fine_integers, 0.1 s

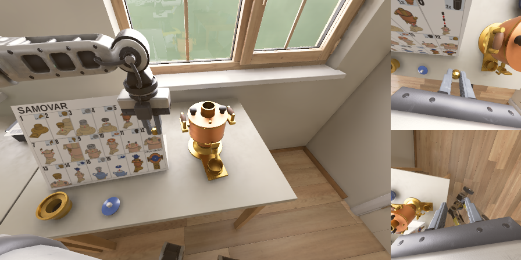R 319 -320 364, 0 0 -100, -73 -68 0, 42. L 381 186 224, 0 1 -100, 24 -97 -1, 18. Base. Head 11 46. Camera 119 15 524, 68 13 -72, 19 -98 0
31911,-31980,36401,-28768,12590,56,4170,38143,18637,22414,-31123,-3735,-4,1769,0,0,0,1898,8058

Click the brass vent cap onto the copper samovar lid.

31911,-31993,36377,-28757,12587,71,4170,41263,13534,24015,-30563,-6968,8,13,5,4,3,1905,8057
